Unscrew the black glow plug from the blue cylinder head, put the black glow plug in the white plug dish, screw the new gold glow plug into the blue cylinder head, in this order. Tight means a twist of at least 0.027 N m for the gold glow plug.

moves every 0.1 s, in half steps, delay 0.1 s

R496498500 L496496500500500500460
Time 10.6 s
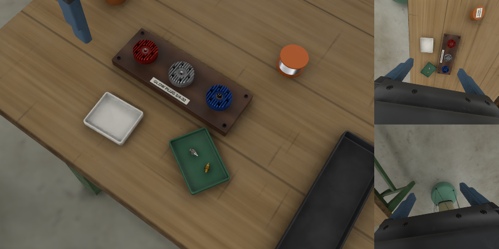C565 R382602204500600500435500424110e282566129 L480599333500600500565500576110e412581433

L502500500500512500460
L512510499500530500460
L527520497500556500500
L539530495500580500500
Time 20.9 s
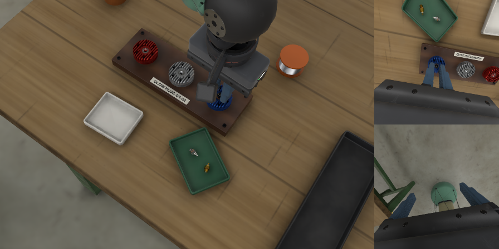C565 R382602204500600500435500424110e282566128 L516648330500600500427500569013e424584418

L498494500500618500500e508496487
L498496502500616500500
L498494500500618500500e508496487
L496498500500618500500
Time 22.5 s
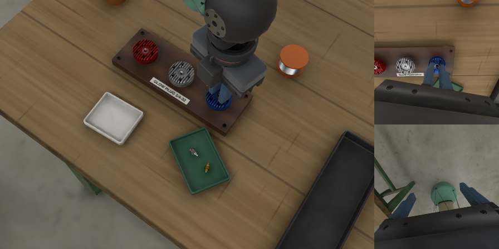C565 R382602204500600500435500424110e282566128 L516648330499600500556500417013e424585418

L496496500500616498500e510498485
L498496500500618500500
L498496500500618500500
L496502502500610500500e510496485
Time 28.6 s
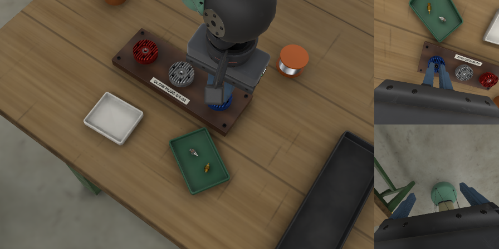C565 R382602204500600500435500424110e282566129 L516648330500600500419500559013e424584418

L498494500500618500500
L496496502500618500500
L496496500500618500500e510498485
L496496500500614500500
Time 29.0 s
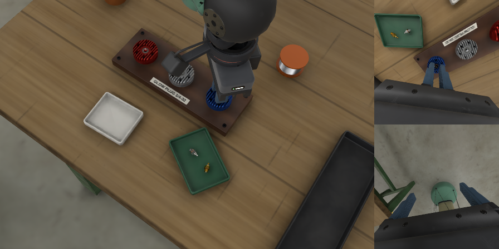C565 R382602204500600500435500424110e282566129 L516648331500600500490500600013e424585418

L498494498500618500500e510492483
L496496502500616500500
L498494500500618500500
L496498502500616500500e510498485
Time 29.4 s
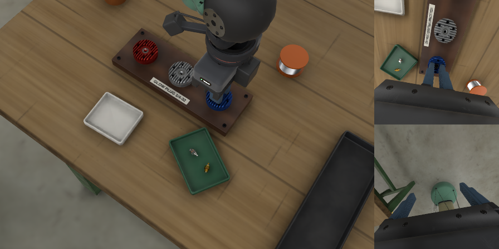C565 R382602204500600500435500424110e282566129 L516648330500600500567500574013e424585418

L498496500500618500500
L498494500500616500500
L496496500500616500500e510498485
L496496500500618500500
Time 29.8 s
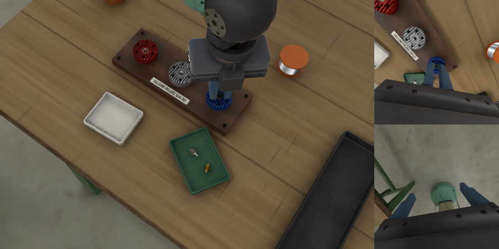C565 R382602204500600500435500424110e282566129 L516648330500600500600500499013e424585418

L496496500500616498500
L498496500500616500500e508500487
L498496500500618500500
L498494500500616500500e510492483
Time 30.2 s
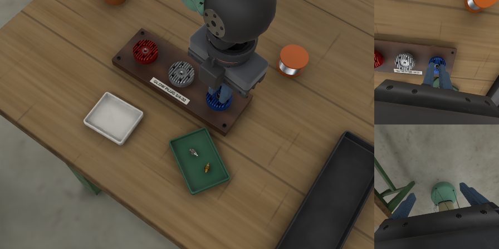C565 R382602204500600500435500424110e282566129 L516648330500600500567500426013e424586418

L496496502500618500500
L496494500498616500500
L496498500500618500500e510500485
L498500500500616500500
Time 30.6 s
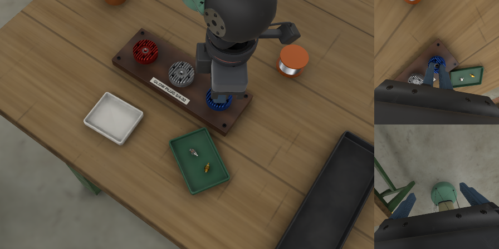C565 R382602204500600500435500424110e282566129 L516648330499600500488500401013e424586418

L498498500500598500500
L496498502500560500500
hold
hold
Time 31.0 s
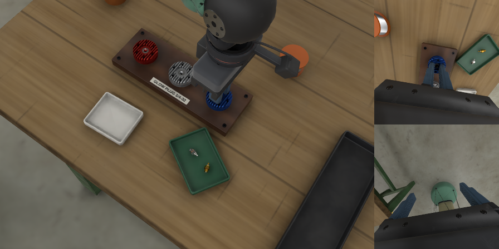C565 R382602204500600500435500424110e282566129 L516649331500600500437500422013e424586418

L498498500500500500487
hold
hold
hold
L498498500500496500500
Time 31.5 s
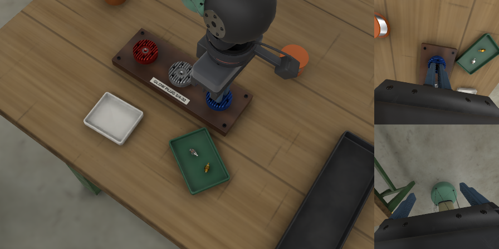C565 R382602204500600500435500424110e282566129 L516649330499600500437500423008e424586418

L498498500500478500500e508494487
L498496500500454500500
L498496500500424498500
L498496500500400498500e508492487
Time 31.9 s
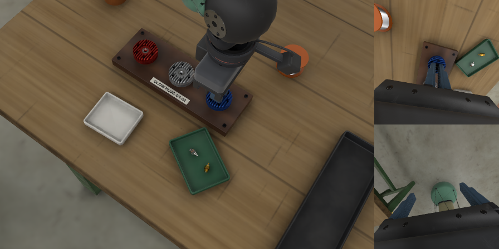C565 R382602204500600500435500424110e283566129 L516649330499600500450500414008e424586418

L498496500500384498500
L498496500500384500500
L498496500500382500500e510498485
L498496502500382500500
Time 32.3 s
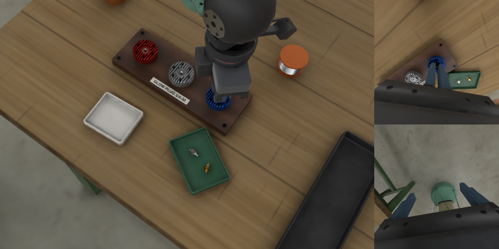C565 R382602204500600500435500424110e282566129 L516649330499600500522500403007e424586418

L498496502500380498500e510492485
L498496502500380498500
L498496502502382500500
L498496502500382502500e510494483
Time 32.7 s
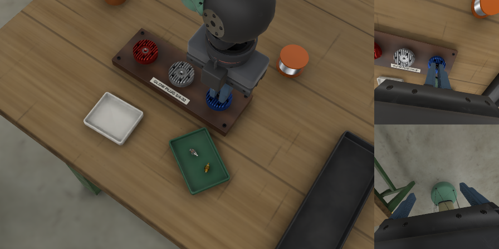C565 R382602204500600500435500424110e282566129 L516649330500600499587499451007e424585419

L496496502500384500500
L496496502500382500500
L496496503502382500500e512494481
L496496502500382502500
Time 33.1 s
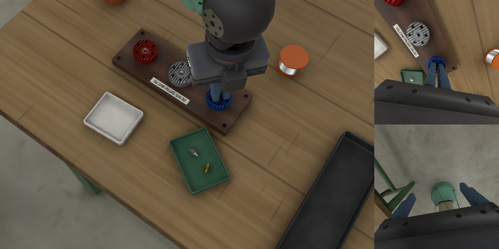C565 R382602204500600500435500424110e282566129 L516649330501600499594500533007e424585419

L496496502500382500500
L496496502500384500500e510496485
L496498502500384502500
L494498501500384502500e510490483
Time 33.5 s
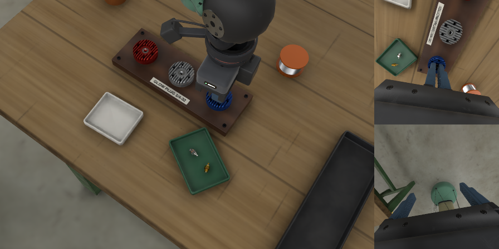C565 R382602204500600500435500424110e282566129 L517649330501600500538500592007e424585419

L494498501500384500500
L494498501500384500500
L494498501500382502500e510492483
L494498501500384502500
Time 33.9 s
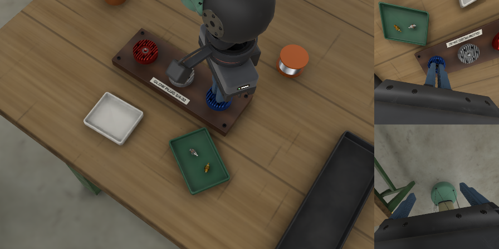C565 R382602204500600500435500424110e282566129 L517648330501600500457500590007e424585419

L494498499500382502500
L496498500500384500500e512496481
L496498500500384500500
L496496500500382500500
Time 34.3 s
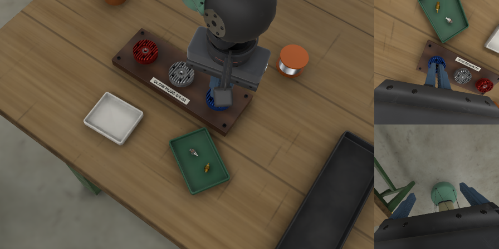C565 R382602205500600500435500424110e282566129 L516648330500600500404500529007e424584418

L496496500500384500500e508492487
L496496500500408500500
L496496500500452500500
L496496500500486500500
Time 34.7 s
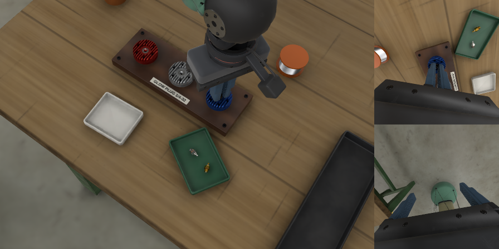C565 R382602204500600500435500424110e282566129 L516648330500600500411500453007e424583418

hold
hold
L496496500500500500510
L496496500500500500506
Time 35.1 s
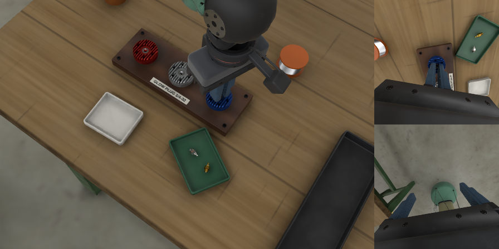C565 R382602204500600500435500424110e282566129 L516648330500600500415500448007e424583418

hold
hold
L498494502500514500500
L498494502500536500500
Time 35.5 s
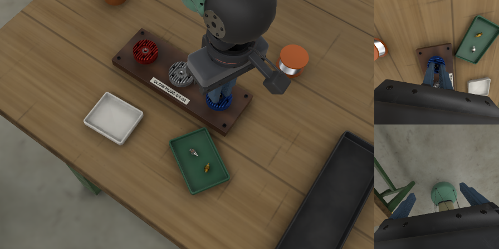C565 R382602204500600500435500424110e282566128 L516648330500600500415500448013e424583418

L498496500500566500500
L498496500500594500500e510494483
L496496500500610500500
L496494500500614500500
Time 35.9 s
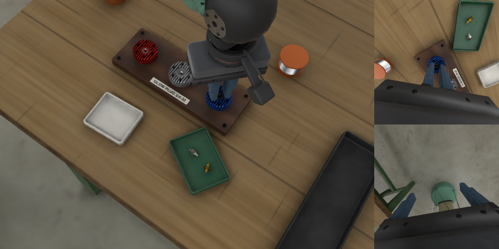C565 R382602204500600500435500424110e282566129 L516649330499600501401500489013e424584418

L496496500500618500500e508496487
L498496500498618500500
L498496500500616500500
L498496502500618500500e510500485
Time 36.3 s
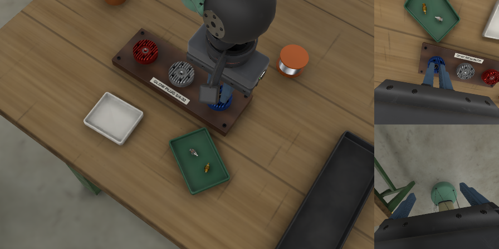C565 R382602204500600500435500424110e282566129 L516648330500600500425500566013e424584418

L496496500500618500500
L496494500500616500500
L496496500500618500500e510498485
L498496500500618500500
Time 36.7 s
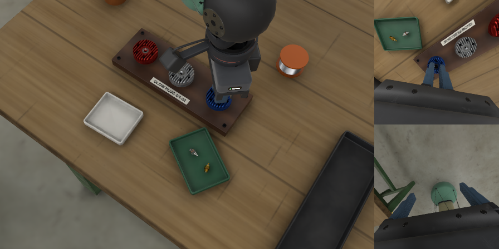C565 R382602204500600500435500424110e282566129 L516648330500600500499500600013e424585418

L498494500500614500500e510492483
L496496500500616500500
L496494500500616500500
L496498502500616500500e510498485
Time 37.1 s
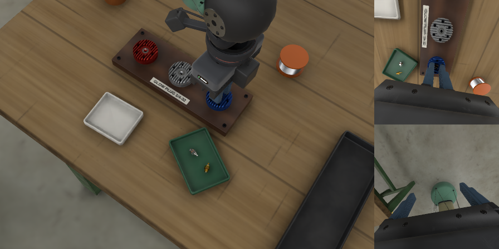C565 R382602204500600500435500424110e282566129 L516648330500600500574500567013e424585418

L498496500500618498500
L498494500500618498500
L496496500500618500500e510500485
L496496500500616500500
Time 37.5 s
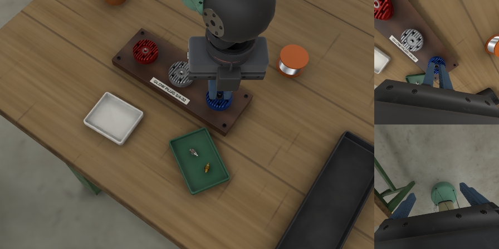C565 R382602204500600500435500424110e282566129 L516648330500600500600500490013e424585419

L498496500500616500500e510492483
L498496500500618500500
L498494500500618500500
L496496500500618500500
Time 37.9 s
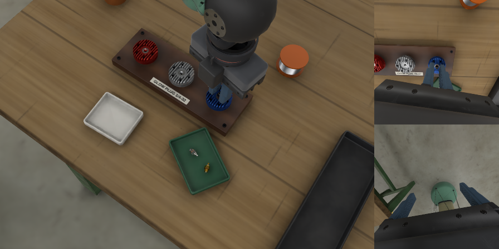C565 R382602204500600500435500424110e282566129 L516648330500600500560500420013e424585418

L496496500500616500500e508496487
L496496500500614500500
L498496500500614500500
L498500502500604500500e510502485
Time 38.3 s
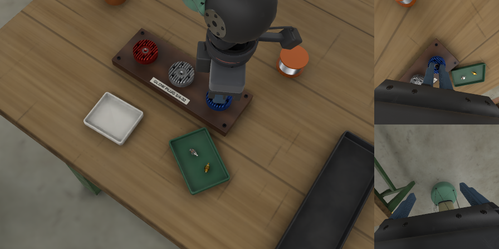C565 R382602204500600500435500424110e282566129 L516648330499600500481500402013e424585418

L498498502498560500500
L496496500498520500500
hold
hold
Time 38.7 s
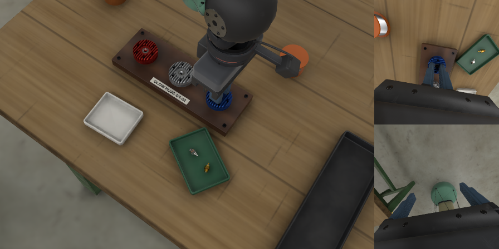C565 R382602204500600500435500424110e282566129 L516649330499600500437499422013e424586418

L496496500500500500487
hold
hold
hold
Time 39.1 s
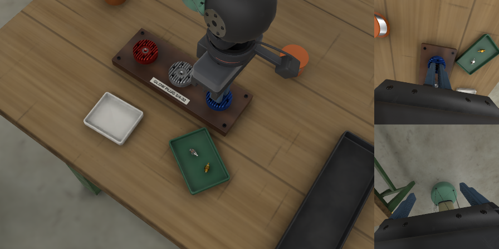C565 R382602204500600500435500424110e282566129 L516649330499600500437499422008e424586418

L498496500500492498500
L498496500500470498500
L498496500500444500500e512492481
L498496500500414500500
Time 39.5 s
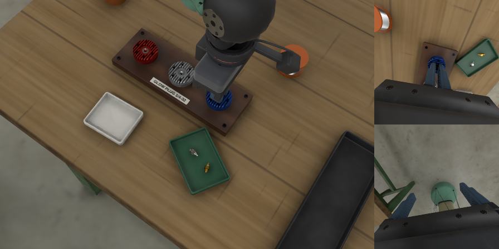C565 R382602204500600500435500424110e282566129 L516649330500600500449500414008e424586419

L498496500500394500500
L498496500500384500500e510498485
L498496502502382500500
L498496502502384500500e510490483
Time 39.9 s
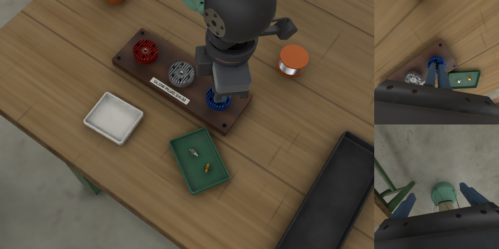C565 R382602204500600500435500424110e282566129 L516649330499600499522500402008e424586418

L498496502500384500500
L498496502500382500500
L498496502502380500500e508496487
L498496502502382500500
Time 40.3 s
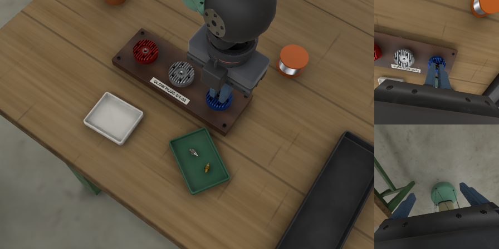C565 R382602204500600500435500424110e282566129 L516649330500600499587500450008e424586418

L498496502500384500500
R496498500 L496496502500382500500e508494487
L496496503502382500500
L496496503502382500500
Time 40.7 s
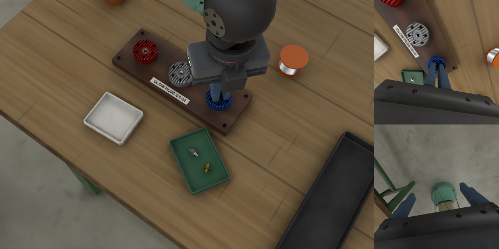C565 R382602204500600500435500424110e282566129 L516649330500600499595500531008e424585419

L496496502500382500500e508494487
L496496502500384500500
L496496502500384502500
L496496502500382502500e510492483
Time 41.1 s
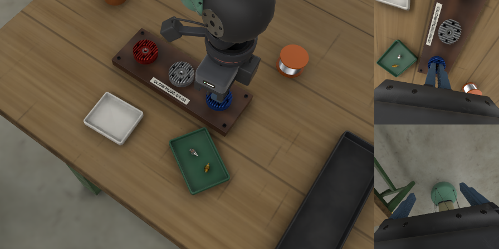C565 R382602204500600500435500424110e282566129 L516649330501600500541500591007e424585419

L496496502500382500500
L496496502502382500500
L496496502500384500500e512494481
L496496502500386500500
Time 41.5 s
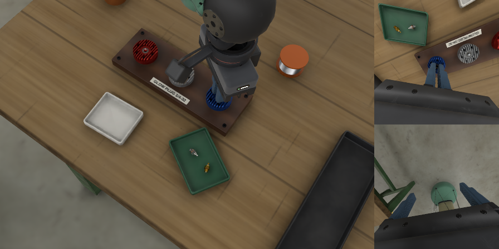C565 R382602204500600500435500424110e282566129 L516648330500600500459500591007e424585418

L496496502500384500500
L496496502500384502500e512494481
L496496502500382500500
L496496502500382500500
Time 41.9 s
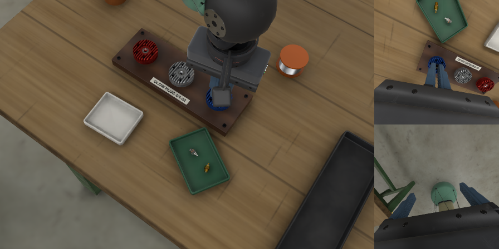C565 R382602204500600500435500424110e282566129 L516648330500600500405500531007e424584418

L496496502500384500500e508494487
L496496502500388500500
L496496502502426500500
hold
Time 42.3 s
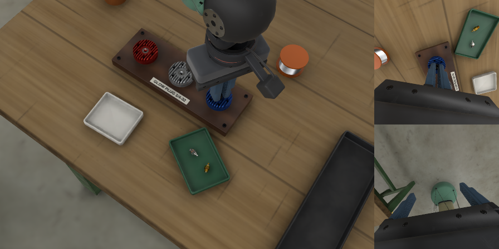C565 R382602204500600500435500424110e282566129 L516648330500600500412500453007e424584418

L496496502500494500500
hold
hold
L496496502502502502510
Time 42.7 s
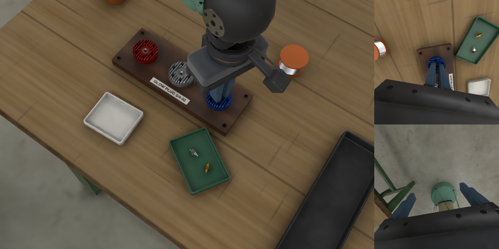C565 R382602204500600500435500424110e282566129 L516648330500600500415500448007e424584418

L496496500502502502506
hold
hold
L496494502500502500500
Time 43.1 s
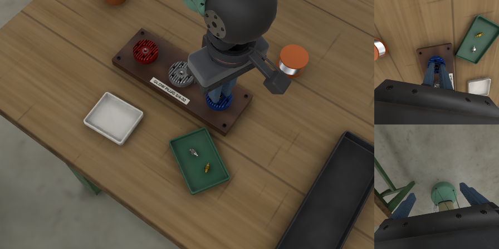C565 R382602204500600500435500424110e282566129 L516649330499600500415500448013e424584418

L498494500500522500500
L498494500498548500500
L498496500498578500500e508494487
L496496502500602498500
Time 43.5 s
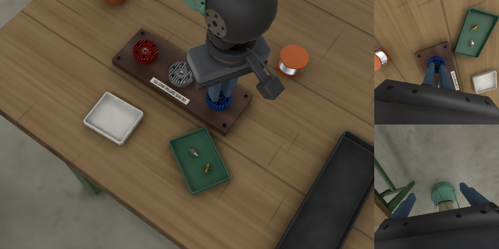C565 R382602204500600500435500424110e282566129 L516648330499600500405499469013e424584418

L496494500500614498500
L496496500500618500500e510498485
L498496500500616500500
L498496500500618500500
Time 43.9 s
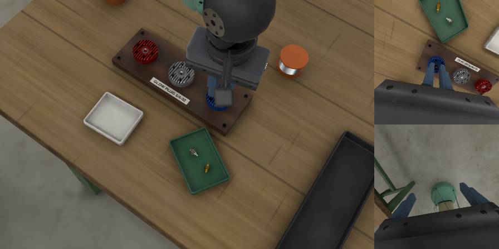C565 R382602204500600500435500424110e282566128 L516648330500600500412500547013e424584418

L496496500500618500500e508498487
L496496500500618500500
L498494500500616500500
L498496502500614500500e510498485
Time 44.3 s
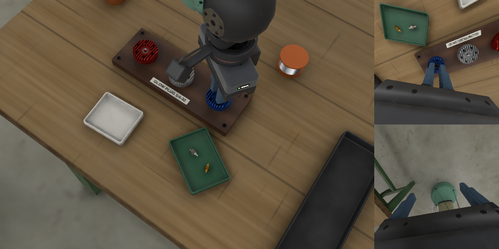C565 R382602204500600500435500424110e282566129 L516648330500600500476500597013e424584418

L498496500500618500500
L496494500500618498500e510494485
L496496500500618498500
L496494500500616500500
